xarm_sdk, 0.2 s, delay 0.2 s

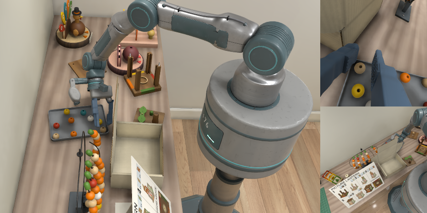R 475 -274 61, 12 78 -61, 99 -11 6, 29. Base. Camera 735 757 1218, -32 -64 -70, -93 35 10
arm.set_servo_cartesian([475.1, -274.0, 60.9, 174.8, -52.1, 87.8])
arm.set_gripper_position(275)
base.move(0.0, 0.0, 0.0)

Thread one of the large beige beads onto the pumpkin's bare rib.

arm.set_servo_cartesian([475.4, -273.8, 56.1, 175.0, -52.1, 87.7])
base.move(0.1, 0.1, 0.0)
